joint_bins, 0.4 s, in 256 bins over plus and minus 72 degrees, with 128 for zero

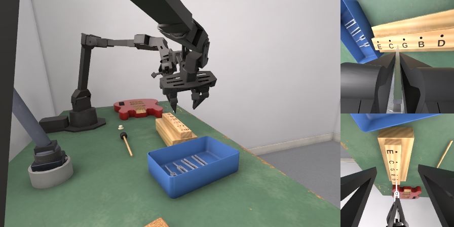R joints 45 16 85 22 54 -52, 385 -54 168, 9 52 -85, -100 5 -8, 60. L joints 41 19 76 17 71 18, 402 98 180, 1 -37 -93, 33 88 -35, 4. Camera 152 -547 302, 34 90 -27, 93 -36 -4

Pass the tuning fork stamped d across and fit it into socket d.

128 128 126 125 131 129 230 127 134 113 107 156 133 0
